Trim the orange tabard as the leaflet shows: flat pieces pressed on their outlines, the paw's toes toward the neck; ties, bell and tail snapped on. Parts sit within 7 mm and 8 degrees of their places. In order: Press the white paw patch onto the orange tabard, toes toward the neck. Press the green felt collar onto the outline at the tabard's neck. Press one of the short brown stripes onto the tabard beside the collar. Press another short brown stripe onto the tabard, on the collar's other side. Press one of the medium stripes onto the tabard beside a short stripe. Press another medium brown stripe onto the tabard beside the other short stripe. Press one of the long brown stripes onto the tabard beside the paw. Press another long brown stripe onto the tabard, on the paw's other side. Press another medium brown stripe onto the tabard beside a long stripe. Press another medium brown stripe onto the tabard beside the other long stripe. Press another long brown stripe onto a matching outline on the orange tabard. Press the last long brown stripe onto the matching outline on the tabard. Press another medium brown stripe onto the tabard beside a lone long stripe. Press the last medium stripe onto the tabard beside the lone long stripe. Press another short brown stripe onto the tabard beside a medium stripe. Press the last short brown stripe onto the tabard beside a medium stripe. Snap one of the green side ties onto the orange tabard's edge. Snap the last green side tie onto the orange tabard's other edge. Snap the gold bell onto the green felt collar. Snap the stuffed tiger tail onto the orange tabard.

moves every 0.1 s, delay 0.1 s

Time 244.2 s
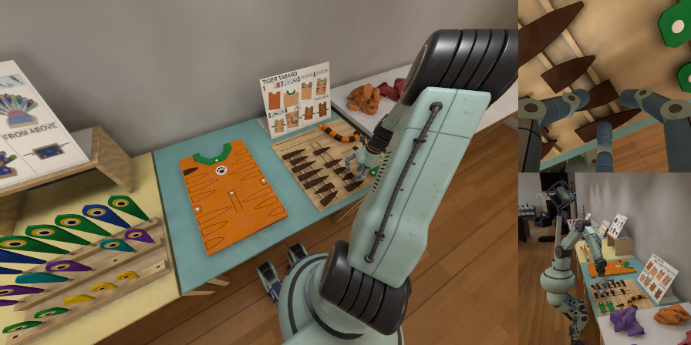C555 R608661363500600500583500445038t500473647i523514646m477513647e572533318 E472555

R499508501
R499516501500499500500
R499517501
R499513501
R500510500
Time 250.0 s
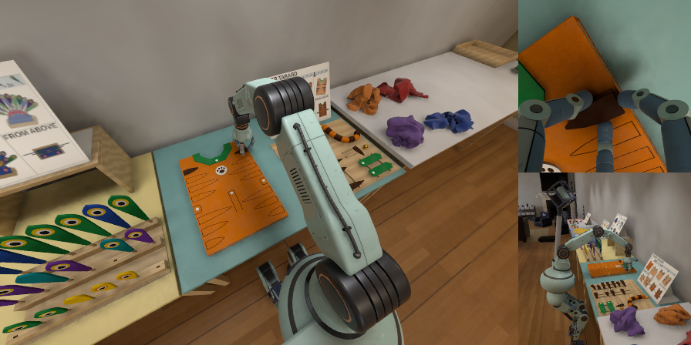C555 R482665400500600500583500445033t500476647i521512647m479513647e512557332 E472555

Ri502501500
Ri500501500
Ri499500500
R500499500
R500495500
R499491501t500499500
R498492506i501500500
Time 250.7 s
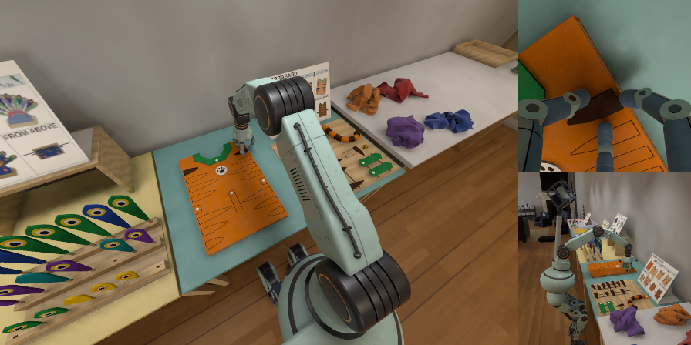C555 R482664400500600500583500445037t500474647i522514646m477514647e512556331 E472555

R496497512m500499500
R496502513
R496504510
R498507505
R499510501
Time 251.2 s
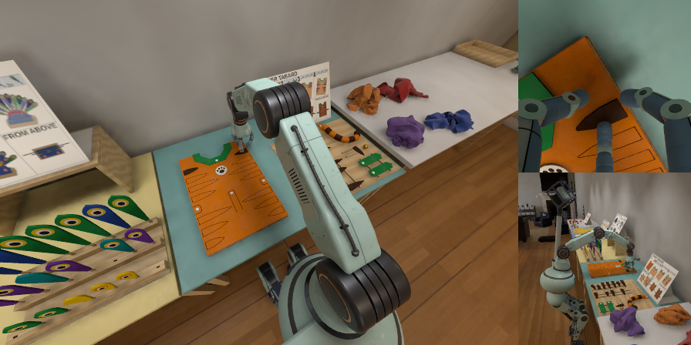C555 R480663405500600500583500445038t500473647i523514647m477513647e512561333 E472555

R500506501
hold
hold
R500505500
R500503500
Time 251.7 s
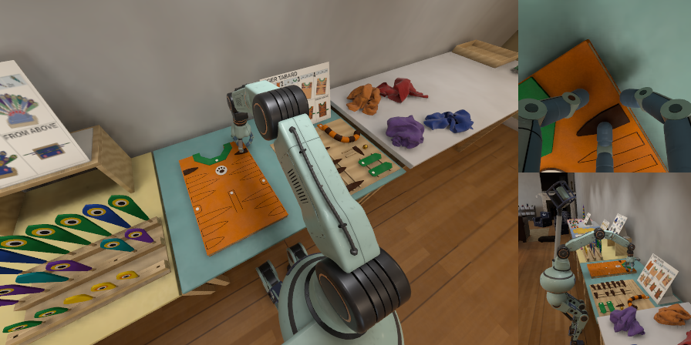C555 R480664405500600500583500445038t500473647i523514647m477514646e511562335 E472555

R501495500
R505486500501499500500t500496499i504502500m496502501
R522480499501494500500
R539481497500488500500
R550489496500481500500t500499500
